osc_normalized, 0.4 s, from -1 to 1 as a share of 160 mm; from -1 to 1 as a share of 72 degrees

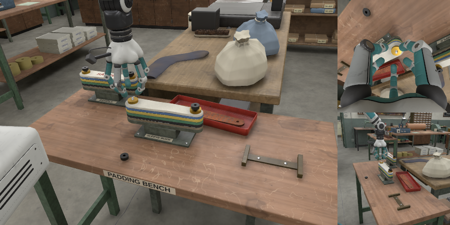R 582 -110 965, 0 0 -100, 98 -19 0, 51, tips 0 -34 147, 32 -11 147, 20 27 147, -20 27 147, -31 -10 147. Base. Camera -136 -369 1333, 83 17 -53, 16 -99 -6

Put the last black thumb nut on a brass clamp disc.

[-0.277, 0.000, -0.012, 0.001, -0.002, 0.601, 0.34, 0.000, 0.000, 0.000, 0.000, 0.000, 0.000, 0.000, 0.000, 0.000, 0.000, 0.000, 0.000, 0.000, 0.000, 0.000, 0.000, 0.000, 0.000]
